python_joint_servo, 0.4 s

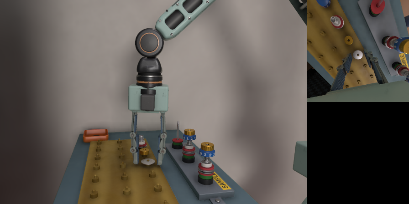R joints 36 28 17 106 -11 47 -89, 468 -179 889, 1 -1 -100, -97 25 -1, 48. Torso joints 304. Base. Camera 568 377 1125, -19 -97 -17, -98 20 1
arm.servo_j([0.621, 0.485, 0.295, 1.858, -0.194, 0.819, -1.546])
arm.gripper.move(0.048)
torso.move(0.304)
base.move(0.000, 0.000, 0.000)

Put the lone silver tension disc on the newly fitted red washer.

arm.servo_j([0.621, 0.486, 0.294, 1.859, -0.194, 0.816, -1.545])
arm.gripper.move(0.008)
